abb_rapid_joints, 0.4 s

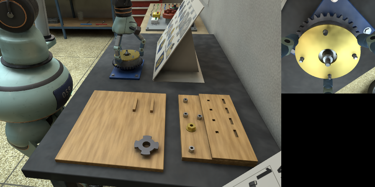R joints -22 11 135 -6 27 -163, 296 123 932, 1 0 -100, -99 -17 -1, 98, tips 0 -58 147, 50 28 146, -49 28 146. Torso joints 282. Base. Camera 443 -610 1246, -11 82 -57, 99 11 -3
MoveAbsJ [-21.7,10.7,135.1,-6.2,27.1,-162.8], vmax, fine, tool0;
g_MoveTo 98.1;
Set_thumb [0.0,-57.9,146.6];
Set_index [49.5,28.0,146.5];
Set_middle [-49.1,27.9,146.5];
Set_torso [282.0];
Set_base [0.0,0.0,0.0];

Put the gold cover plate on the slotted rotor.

MoveAbsJ [-21.7,10.8,135.2,-6.3,26.9,-162.6], vmax, fine, tool0;
g_MoveTo 108.1;
Set_thumb [0.0,-63.7,146.5];
Set_index [54.6,30.5,146.4];
Set_middle [-54.0,30.6,146.5];
Set_base [0.1,0.0,0.0];
